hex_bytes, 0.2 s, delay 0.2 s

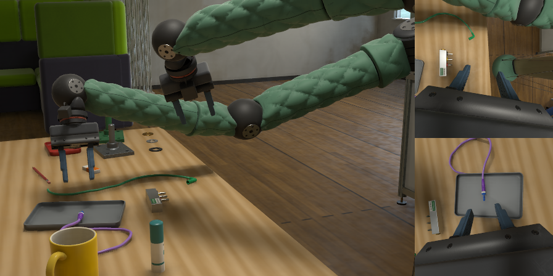R -308 416 1282, 14 87 -47, -96 1 -27, 49. L -28 279 1313, 22 86 46, 96 -27 4, 60. Camera 502, 0 25 97, 100 2 0

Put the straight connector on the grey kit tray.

83580072E8008008006BE800800800800800800756
